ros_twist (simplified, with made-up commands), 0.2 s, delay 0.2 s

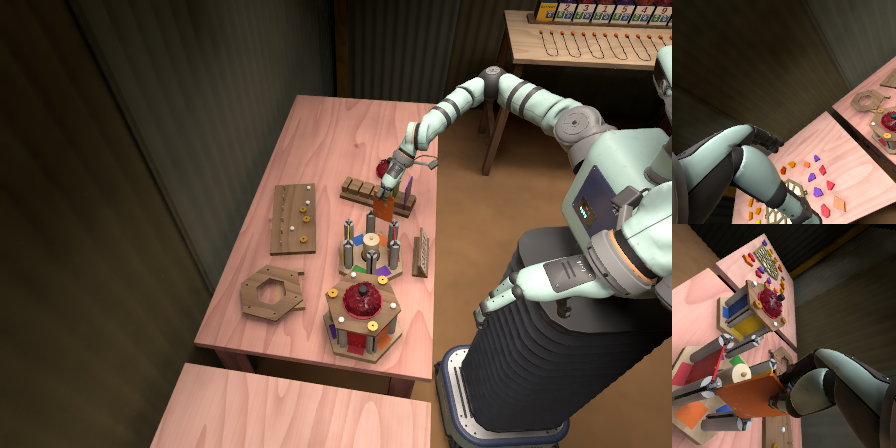R 494 -289 1094, 23 -11 -97, 64 77 7, 0, tips 12 32 105, 20 44 106, 5 46 105. L 422 342 1529, 0 0 -100, -100 0 0, 81, tips 13 10 103, 18 -89 104, 3 -90 105. Base. Camera 639 583 1987, 0 -66 -76, -100 4 -3

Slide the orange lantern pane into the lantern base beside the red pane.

right_twist: {linear: {x: 0.000, y: 0.003, z: -0.005}, angular: {x: 0.00, y: 0.00, z: 0.00}}
right_gripper: {position: 0.000}
right_thumb: {thumb_x: 0.000, thumb_y: 0.000, thumb_z: 0.000}
right_index: {index_x: 0.000, index_y: 0.000, index_z: 0.000}
right_middle: {middle_x: 0.000, middle_y: 0.000, middle_z: 0.000}
left_twist: {linear: {x: 0.000, y: 0.000, z: 0.000}, angular: {x: 0.00, y: 0.00, z: 0.00}}
left_gripper: {position: 0.081}
left_thumb: {thumb_x: 0.000, thumb_y: 0.000, thumb_z: 0.000}
left_index: {index_x: 0.000, index_y: 0.000, index_z: 0.000}
left_middle: {middle_x: 0.000, middle_y: 0.000, middle_z: 0.000}
cmd_vel: {linear: {x: 0.000, y: 0.000}, angular: {z: 0.00}}
